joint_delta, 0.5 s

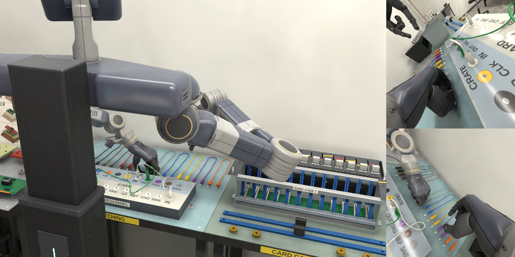R joints 62 66 -85 116 64 -67 25, 440 -131 158, -8 16 -98, 88 47 0, 12, tips 15 28 125, 15 66 125, 6 44 75, -9 40 66, -22 39 59. L joints 38 71 -113 82 117 -37 -67, 438 37 -2, 0 -11 -99, 0 99 -11, 6, tips 17 -32 106, 18 -61 108, 6 -44 74, -10 -41 66, -21 -39 60. Torso joints 560. Base. Camera -829 -551 787, 88 28 -39, 31 -95 1

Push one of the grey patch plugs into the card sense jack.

R500500500500500500500501t500500500i500500500m500500500r500500500l500499499 L500500500499500500501494t500495500i500505500m500500500r500500499l500500500 B500500500
